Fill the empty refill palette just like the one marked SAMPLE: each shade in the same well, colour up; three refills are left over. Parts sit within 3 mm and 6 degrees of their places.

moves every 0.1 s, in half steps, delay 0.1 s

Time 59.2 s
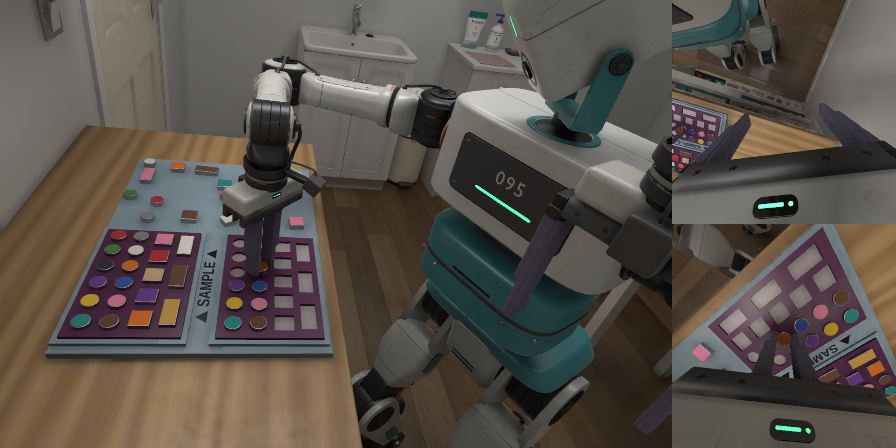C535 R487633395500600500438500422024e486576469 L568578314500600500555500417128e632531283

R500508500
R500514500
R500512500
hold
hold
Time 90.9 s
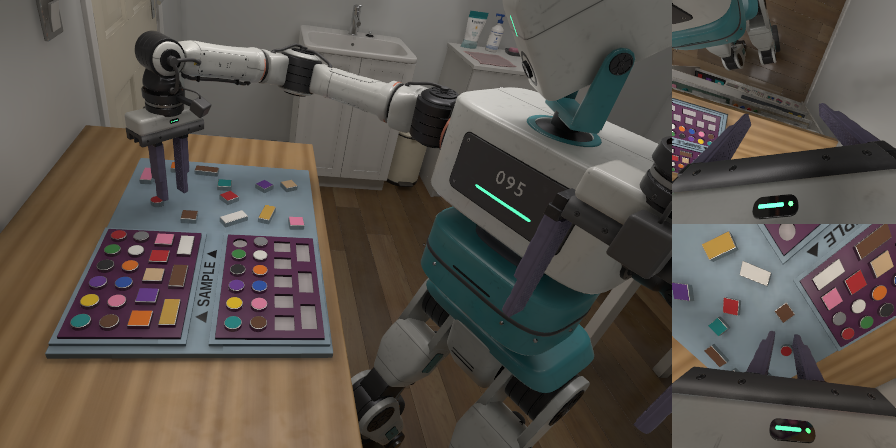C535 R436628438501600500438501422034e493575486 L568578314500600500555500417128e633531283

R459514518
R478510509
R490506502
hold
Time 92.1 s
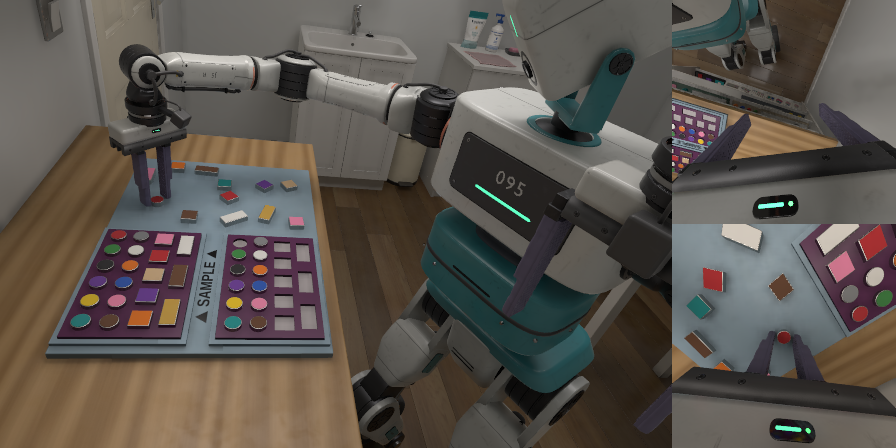C535 R428636441500600500437500422033e491577482 L568578314500600500555500417128e633531283

hold
R500500500
hold
R500500500500498500490
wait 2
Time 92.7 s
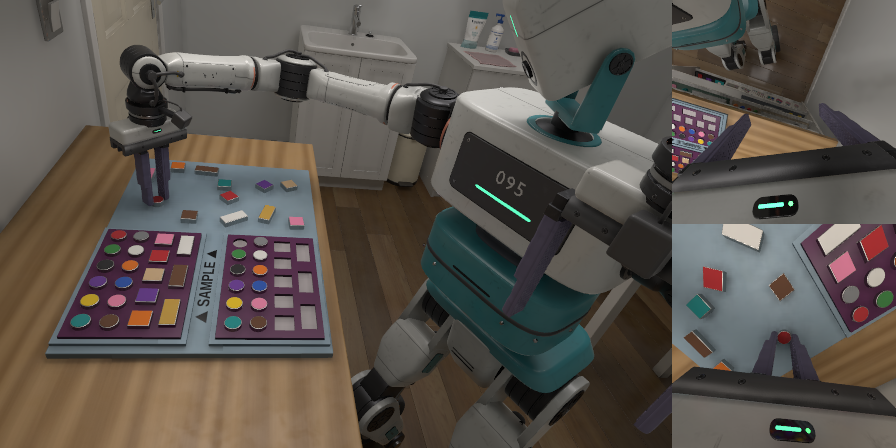C535 R428636441500600500438500421024e491577482 L568578314500600500555500417128e633531283

R504482498
R512466493
R533462482e505484514
R557470469e509488520
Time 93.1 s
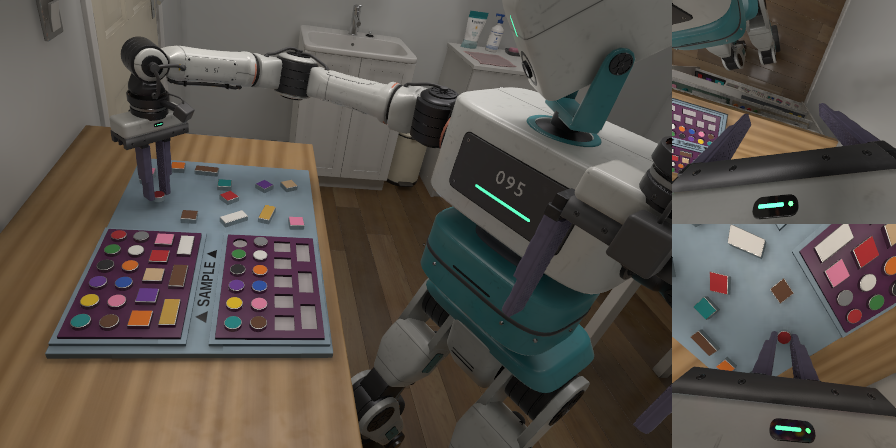C535 R430631440499600500438500421024e491576483 L568578314500600500555500417128e633531283

R578480456e513496521
R590490448e511498519
R596496445
R596500445
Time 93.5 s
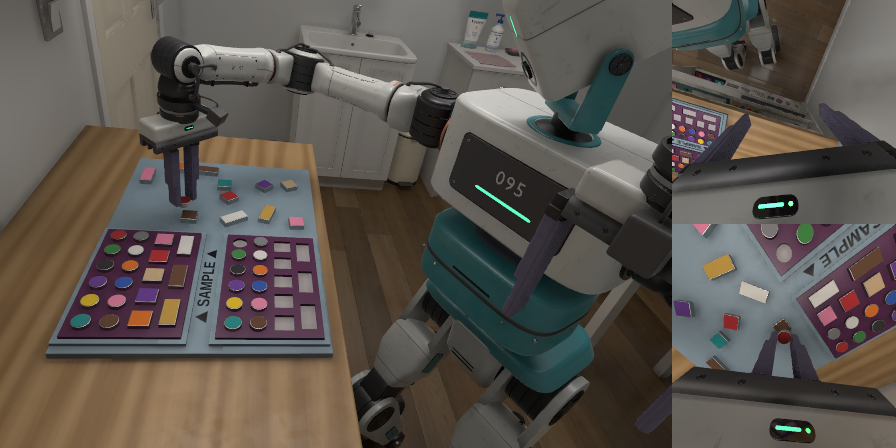C535 R447628430498600501438499421024e494574488 L568578314500600500555500417128e633531283

R596504445
R594506445
R582510452
R564514463
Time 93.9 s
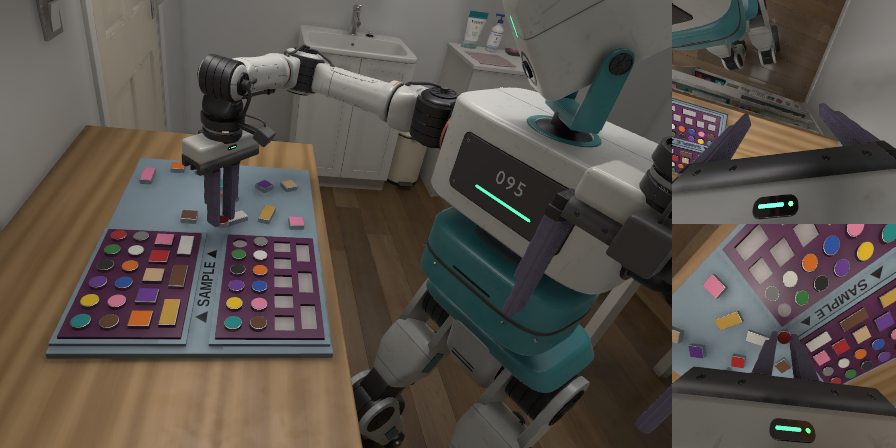C535 R468628419498600501438500421024e494575488 L568578314500600500555500417128e633531283

R539520476
R518522489
R506514496
hold
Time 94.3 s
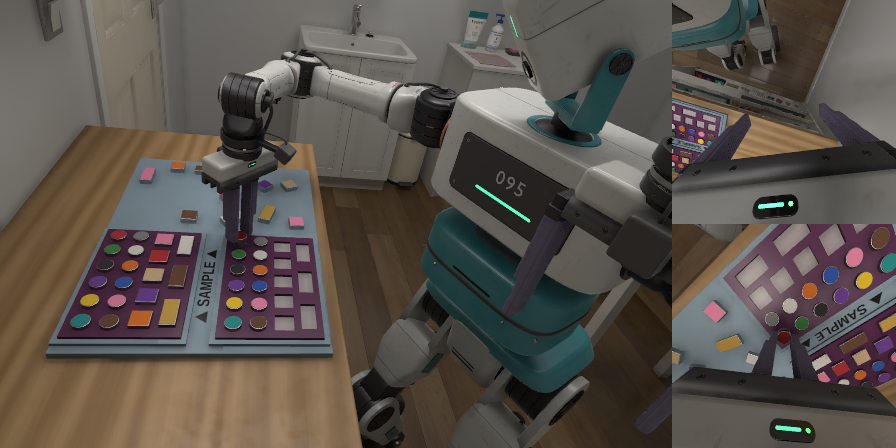C535 R475632415500600501438500421024e493576486 L568578314500600500555500417128e633531283

hold
R498508500
R498516500
R500512502
R500504500
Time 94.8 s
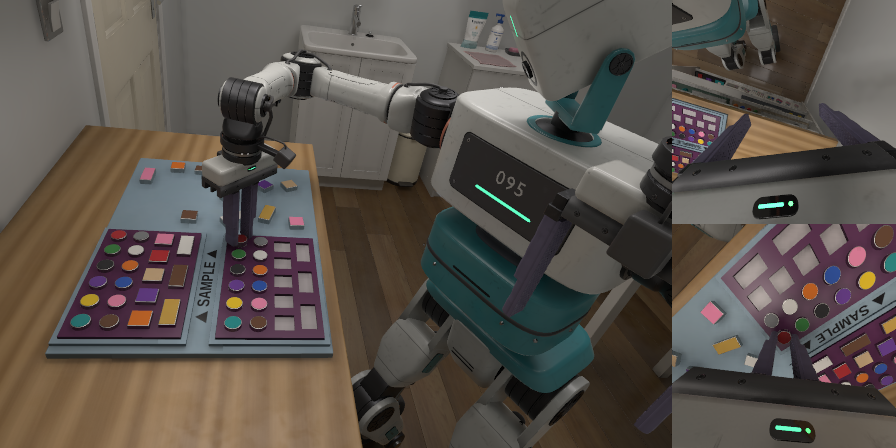C535 R475634414500600500438500421024e493577486 L568578314500600500555500417128e633531283

hold
hold
R500500500500500500510
R500500500500500500506
hold
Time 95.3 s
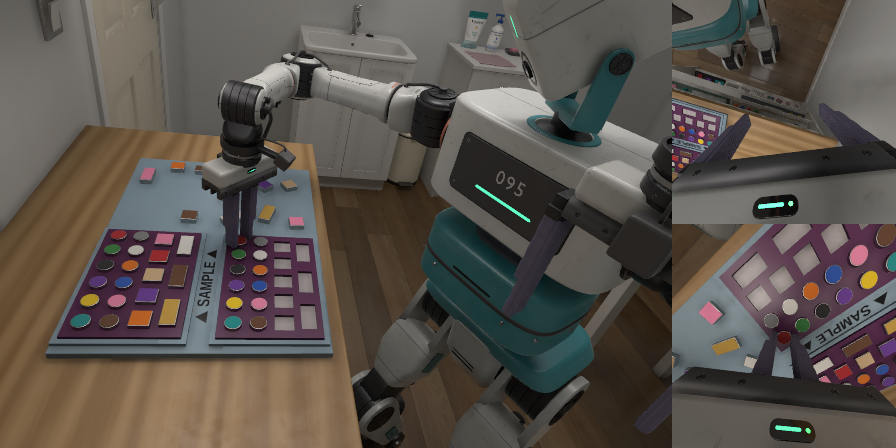C535 R475635414500600500438500421024e493577487 L568578314500600500555500417128e633531283

hold
hold
hold
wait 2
R500482500
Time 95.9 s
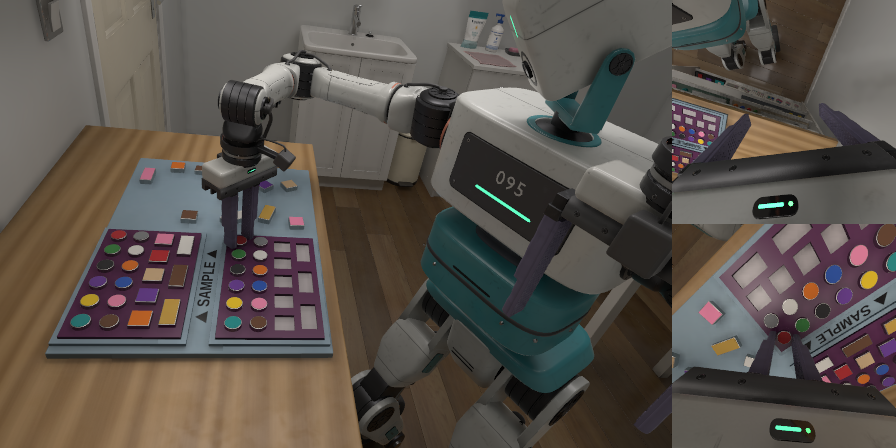C535 R475635414500600500438500421030e493577487 L568578314500600500555500417128e633531283

R502468504500498500530
R507470522500488500500
R516480541500476498500
R521488557500468498500
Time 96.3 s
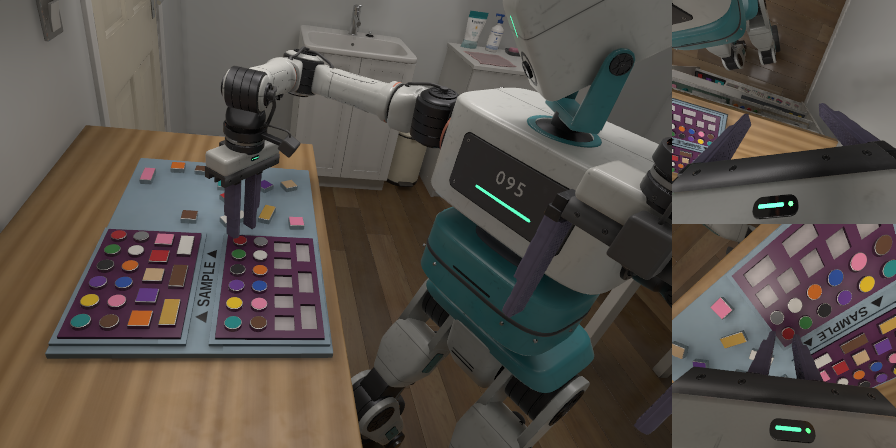C535 R476629418500600500443500418043e494576488 L568578314500600500555500417128e633531283

R525494567500466500500
R527500571500466500500
R525502569500468500500
R521508559500470498500
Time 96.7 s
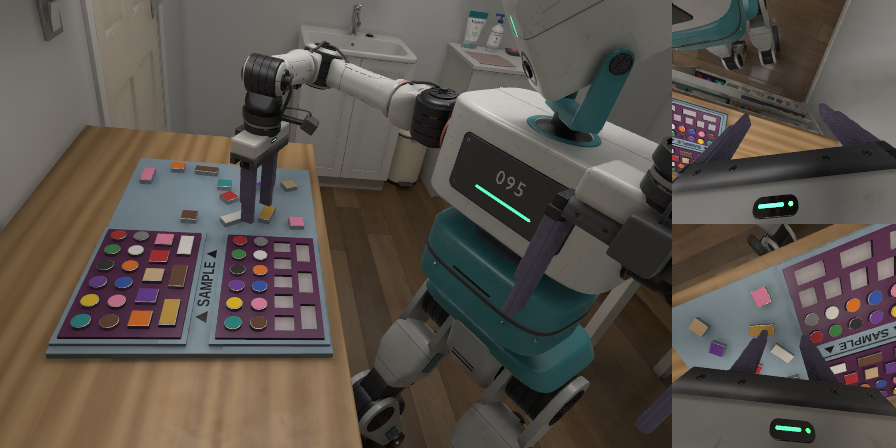C535 R481628430499600500463499407060e504575501 L568578314500600500555500417128e633531283

R518512547502474498500
R512512531502482500500
R505510516
R502504506500498500500
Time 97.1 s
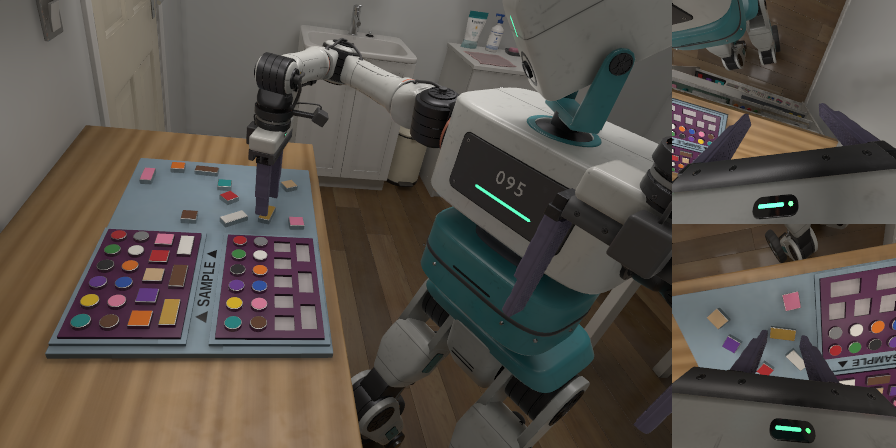C535 R485631441500600500482500402060e513573509 L568578314500600500555500417128e633531283

hold
R500500500
hold
R500502500
R500516500
R500528500
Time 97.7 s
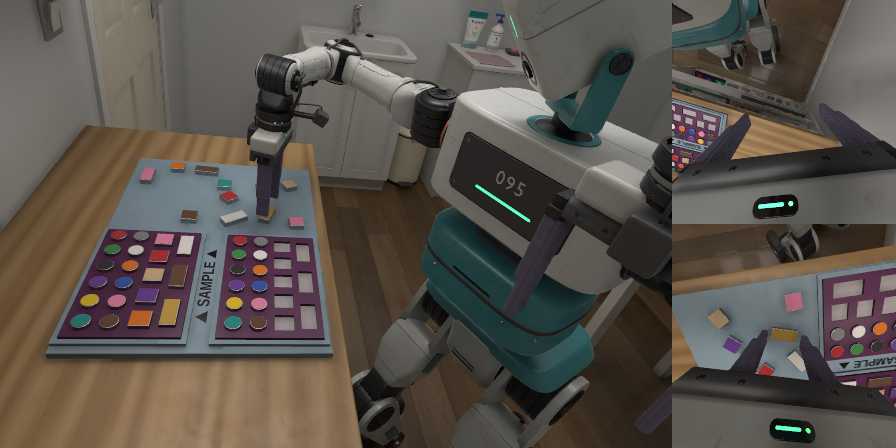C535 R485631441500600500482500402060e514573510 L568578314500600500555500417128e633531283

R500524500
R500516500500500500482
R500506498500498500500
R500502500
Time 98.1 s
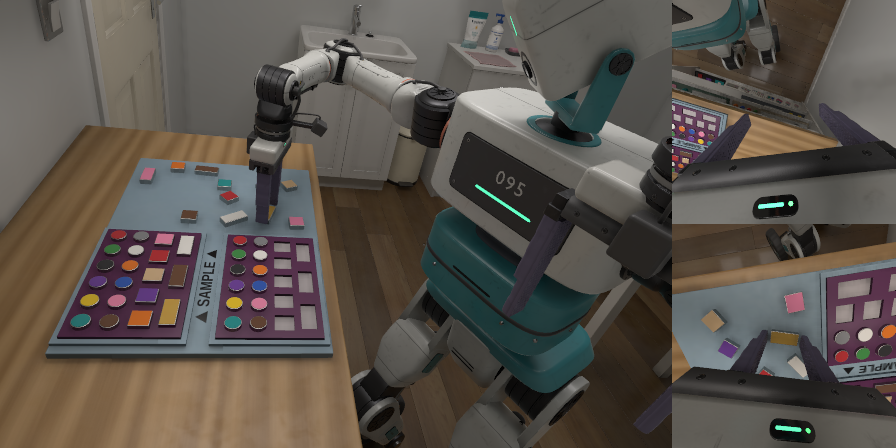C535 R485636441500600500482500402060e514574510 L568578314500600500555500417128e633531283

hold
hold
hold
hold
hold
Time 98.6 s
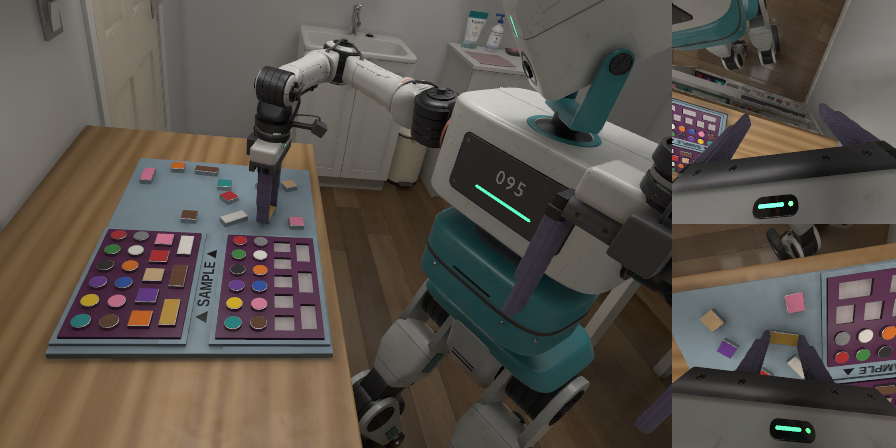C535 R485636441500600500483500401051e514574510 L568578314500600500555500417128e633531283

R502482496
R504466490
R512462465500496500500
R521470441500490500500
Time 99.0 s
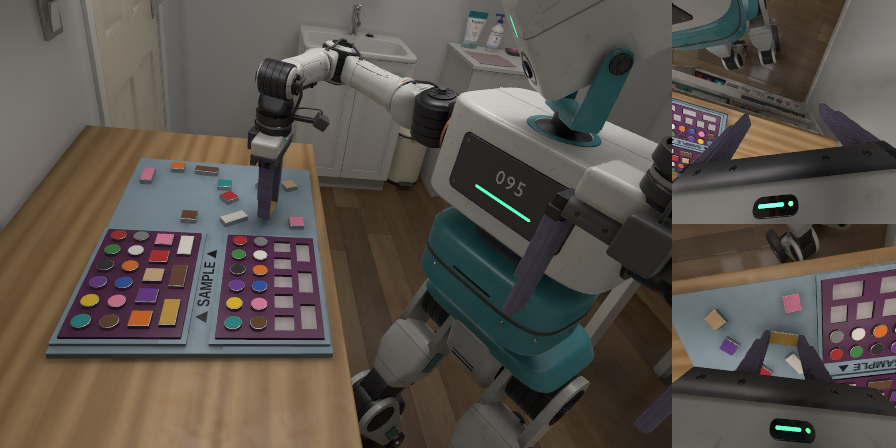C535 R485631440499600500483500401051e513573510 L568578314500600500555500417128e633531283

R528480421500488498500
R532488408500490498500e430500427 Le500502500
R535494404500490500500e432496415
R535496402500490500500e438496409
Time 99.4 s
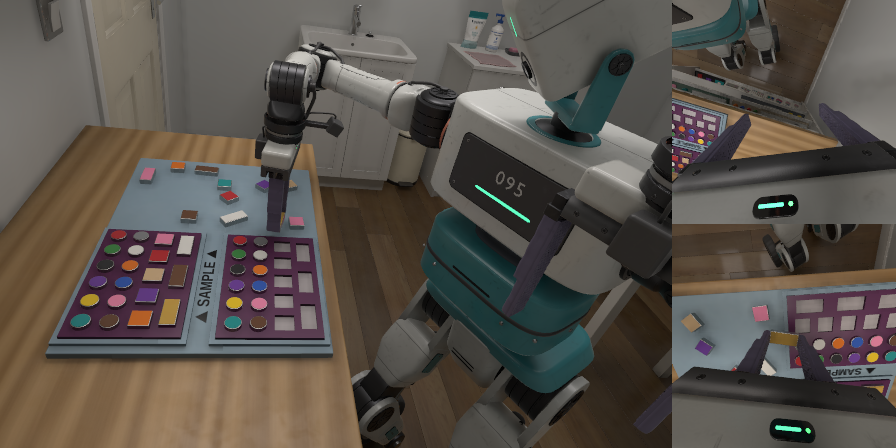C535 R491628424500600500490500400051e500574497 L568578314500600500555500417128e633531283

R535498402498490500500
R535500404498490500500
R535502404498488498500
R535504402498488498500
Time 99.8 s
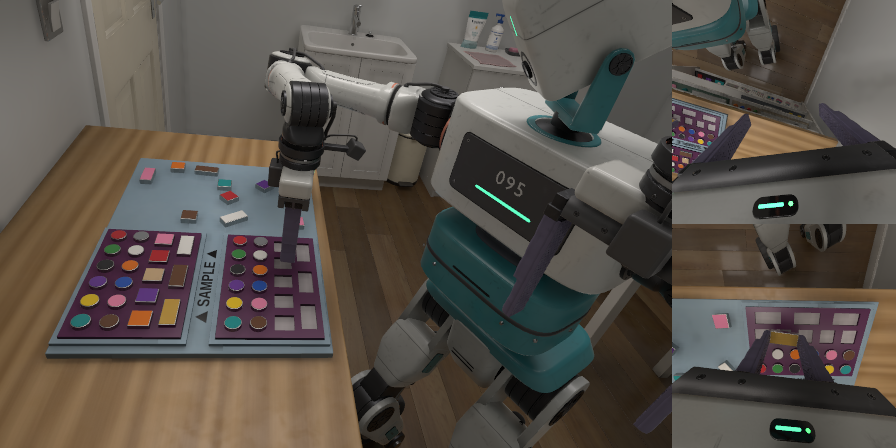C535 R499627403500600501498501400051e488574476 L568578314500600500555500417128e633531283

R535506402498490500500
R534506406498490500500
R528510421498490500500e494498414
R523514437498490500500e499498436
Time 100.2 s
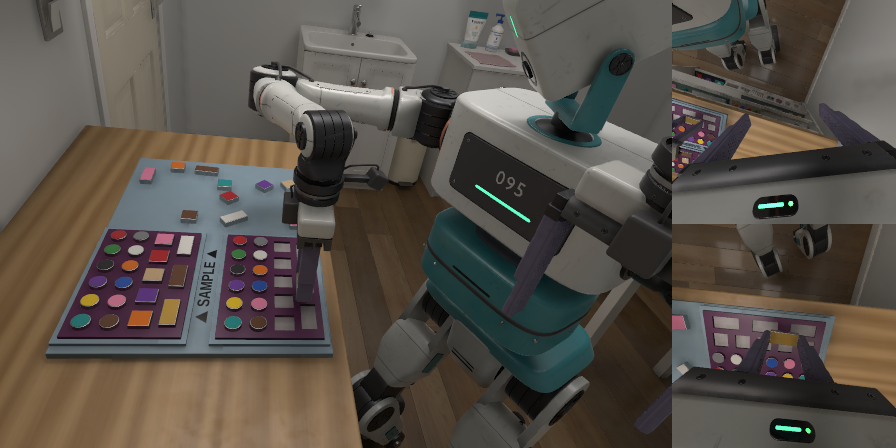C535 R506628382500600501506501400051e483575452 L568578314500600500555500417128e633531283

R514518461
R505520484498498500500
R502514496
hold
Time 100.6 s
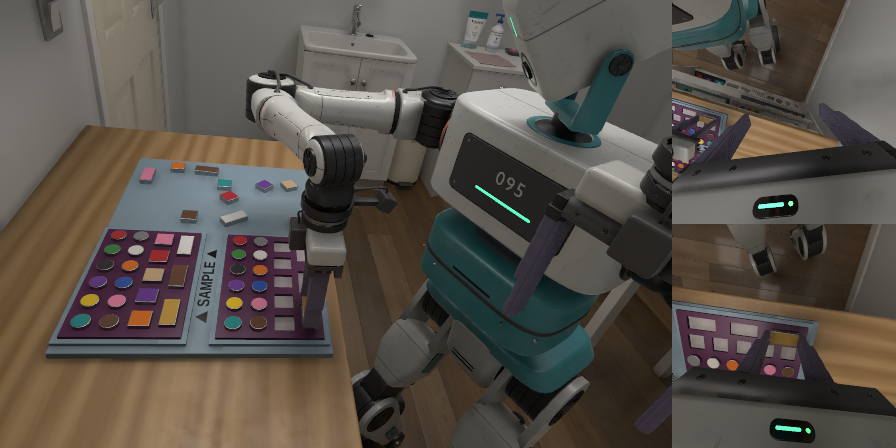C535 R510632373500600500511500401051e483575442 L568578314500600500555500417128e633531283

hold
hold
R498508500
R498516500
R500512500
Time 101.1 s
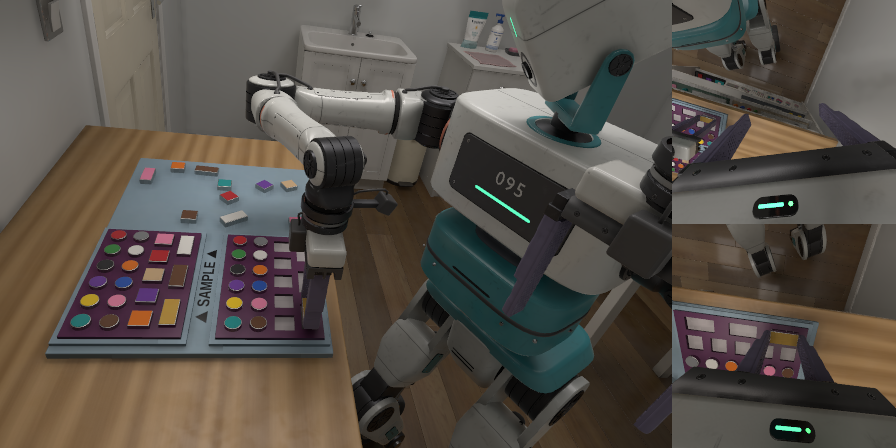C535 R510633373500600500511500401051e483576442 L568578314500600500555500417128e633531283

hold
hold
R500500500500500500510
R500500500500500500505
hold
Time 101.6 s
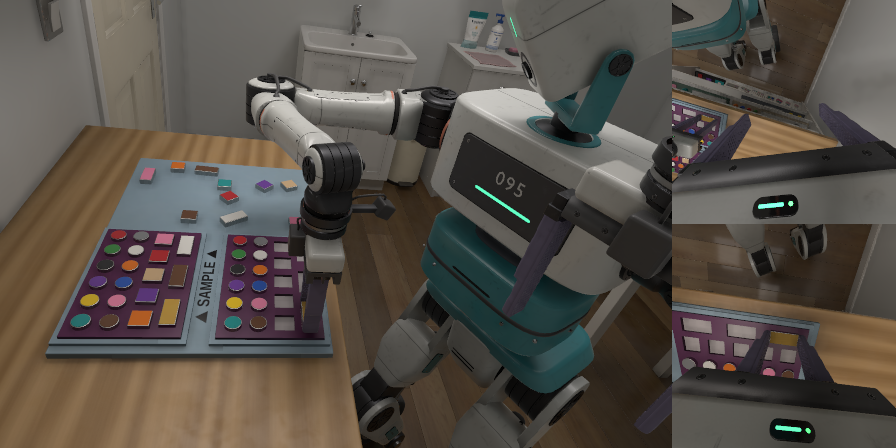C535 R510635373500600500511500401051e483577442 L568578314500600500555500417128e633531283

hold
hold
hold
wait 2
R500482500
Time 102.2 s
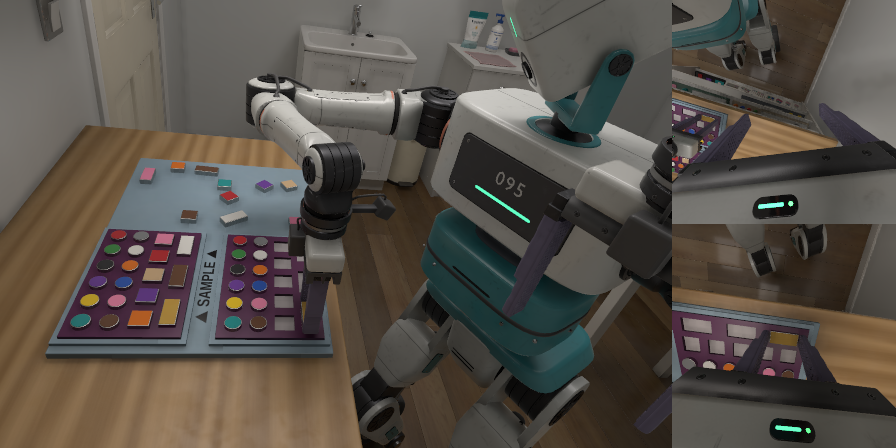C535 R510635373500600500511500401056e483577442 L568578314500600500555500417128e633531283

R496468504500500500476
R483470527
R467480554500502500500
R456488576
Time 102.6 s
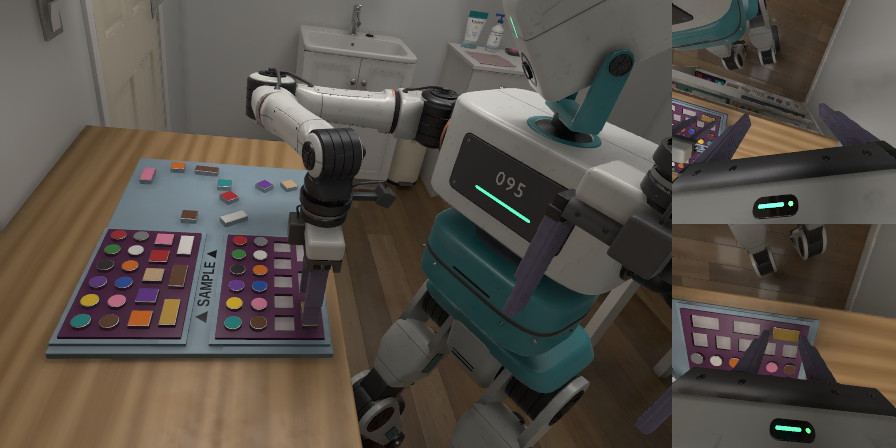C535 R508630375500600500511500401056e483575445 L568578314500600500555500417128e633531283

R448492587
R444496591502502500500
R444498593
R444496593502502500500
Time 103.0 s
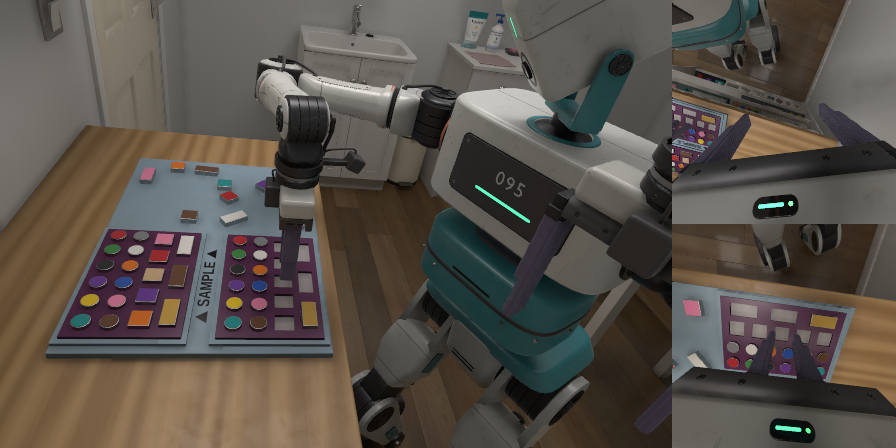C535 R497628393500600499510499400032e485575466 L568578314500600500555500417128e633531283

R444496591
R444498591502502500500
R444500591
R444500591502502502500
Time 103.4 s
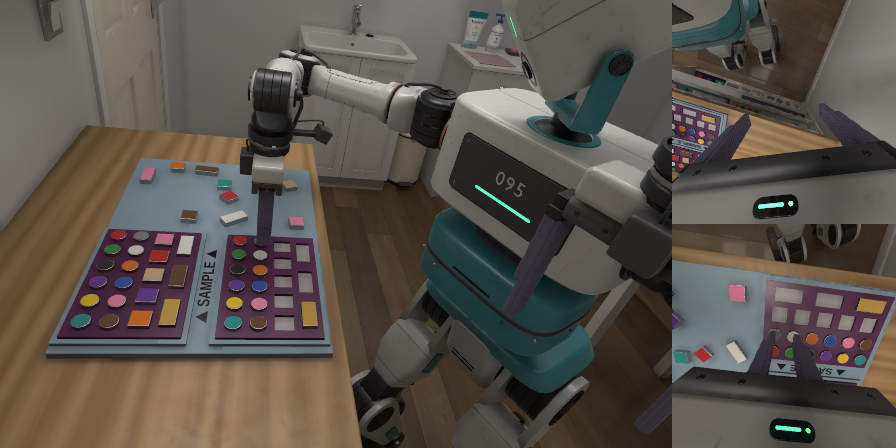C535 R487627410500600499509499400032e493575486 L568578314500600500555500417128e633531283

R444500591500504502500
R444500591
R444500591502502500500
R444502591502502500500
